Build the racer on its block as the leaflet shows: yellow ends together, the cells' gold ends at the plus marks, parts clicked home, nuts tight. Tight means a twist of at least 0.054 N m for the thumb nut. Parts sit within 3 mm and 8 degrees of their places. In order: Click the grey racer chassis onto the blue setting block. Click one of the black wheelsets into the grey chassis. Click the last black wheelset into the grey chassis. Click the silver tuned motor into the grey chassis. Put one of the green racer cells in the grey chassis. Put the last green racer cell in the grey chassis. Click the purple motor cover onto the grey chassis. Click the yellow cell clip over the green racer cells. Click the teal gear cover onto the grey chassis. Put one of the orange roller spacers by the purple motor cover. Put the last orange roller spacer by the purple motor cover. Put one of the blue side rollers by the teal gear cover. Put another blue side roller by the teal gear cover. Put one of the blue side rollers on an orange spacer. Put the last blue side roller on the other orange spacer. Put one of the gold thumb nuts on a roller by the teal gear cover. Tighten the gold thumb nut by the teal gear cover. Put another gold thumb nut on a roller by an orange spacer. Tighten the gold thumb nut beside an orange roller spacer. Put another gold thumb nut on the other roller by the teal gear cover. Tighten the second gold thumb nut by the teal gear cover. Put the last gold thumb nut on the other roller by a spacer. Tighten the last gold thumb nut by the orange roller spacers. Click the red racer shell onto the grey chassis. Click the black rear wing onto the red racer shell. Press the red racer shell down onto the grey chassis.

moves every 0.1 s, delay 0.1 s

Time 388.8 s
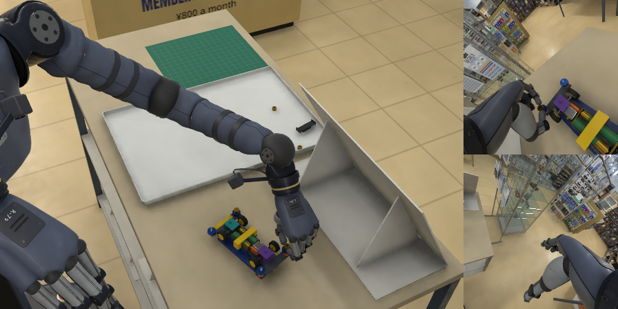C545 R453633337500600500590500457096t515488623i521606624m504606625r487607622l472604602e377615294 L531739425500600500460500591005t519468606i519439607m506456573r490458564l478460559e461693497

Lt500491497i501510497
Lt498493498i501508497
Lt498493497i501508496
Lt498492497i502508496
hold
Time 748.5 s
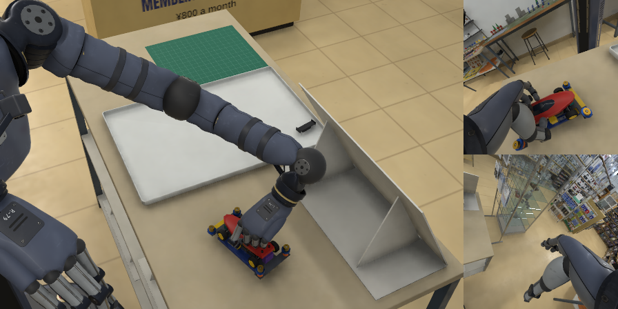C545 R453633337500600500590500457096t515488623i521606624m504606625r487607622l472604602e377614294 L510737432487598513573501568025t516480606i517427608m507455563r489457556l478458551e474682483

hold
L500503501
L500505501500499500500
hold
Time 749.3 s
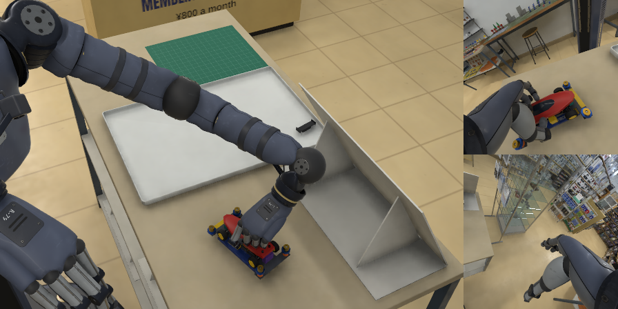C545 R453633337500600500590500457096t515488623i521606624m504606625r487607622l472604602e377614294 L510738432487598513573500569025t516481607i517427608m507455563r489457556l478458551e474682483

L500499500
L499498500500501500500
L499499500500502500500
L499501499
L499504500
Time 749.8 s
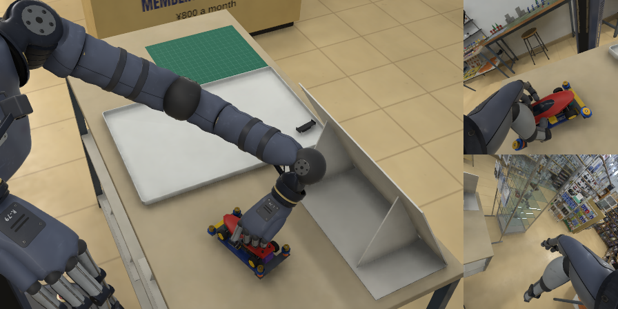C545 R453633337500600500590500457096t515488623i521606624m504606625r487607622l472604602e377614294 L510738432487598514574500567025t517481607i516427608m507455563r489457556l478458551e474682483

hold
hold
L500503500
hold
hold
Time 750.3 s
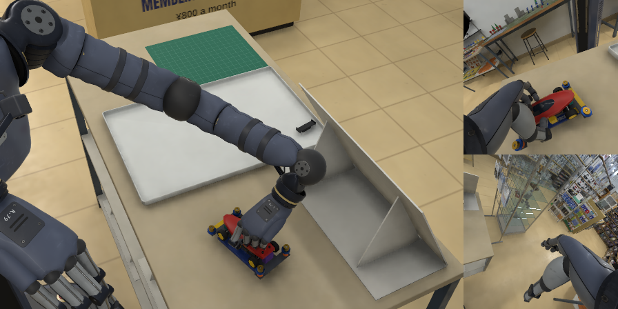C545 R453633337500600500590500457096t515488623i521606624m504606625r487607622l472604602e377614294 L510738432487598514574500567025t517481607i517427608m507455563r489457556l478458551e474682482

L499502500t500493498i501507498
L499501500t500495498i501506498
Lt500498500i500502500
Lt500501500i500499500
Lt498502501i499498500
Lt499504501i500496500
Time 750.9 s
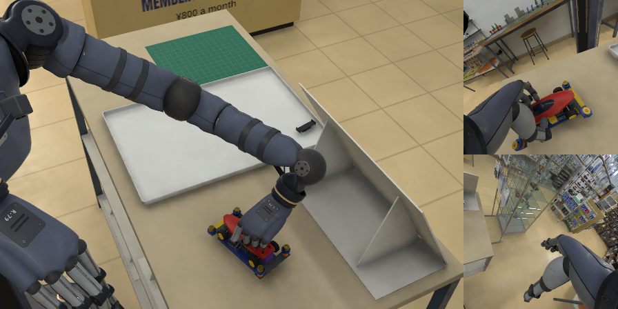C545 R453633337500600500590500457096t515488623i521606624m504606625r487607622l472604602e377614294 L510738432487598514574500567025t517481607i517427608m507455563r489457556l478458551e474682483

L500501500t500504502i500496500
Li500497500
Lt500500499i499498500m500501504r500501502l500501501
L500498500t500499499m500500506r500502506l501502505
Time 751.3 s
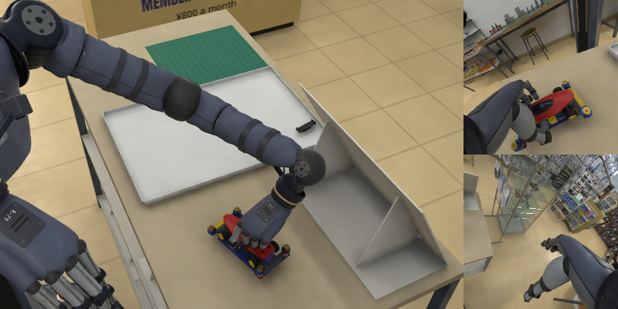C545 R453633337500600500590500457096t515488623i521606624m504606625r487607622l472604602e377614294 L510738432487598514574500567032t516485609i516422608m507455563r489457556l478458551e474682483

L500492500m500500506l500501504
L500485500500499500500t500497499i500504500m500501508r500501508l501501507
L500484500500496499500t500496499
L500488500500491498500i500505500
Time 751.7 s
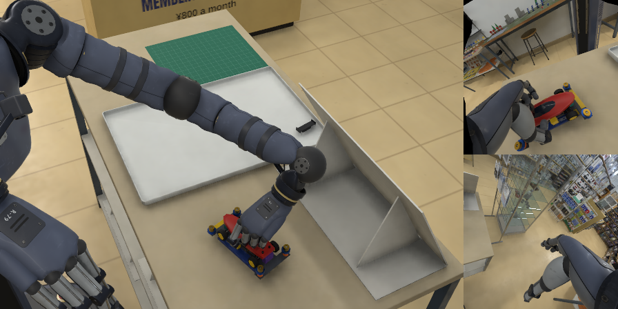C545 R453633337500600500590500457096t515488623i521606624m504606625r487607622l472604602e377614294 L510734431487598514573500568028t516483607i516424608m507456572r490460564l478461558e474682485

L500494500500483497500t501495500i501505500
L501498501501475495500i501505500
L501500501501470494500i501505500
L501500501500469494500t500498500i500505500e483507534
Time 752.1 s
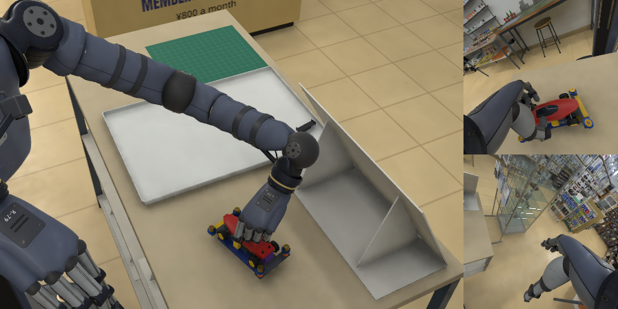C545 R453633337500600500590500457096t515488623i521606624m504606625r487607622l472604602e377614294 L510732431490599512550495586020t517478607i517430608m507456574r490460566l479461560e469685495

L500500500499469495500i500505500
L500500500499468495500t500497500i500505500
L501501500499468495500t501496500i501505500
L501501500499468495500t501496500i501505500
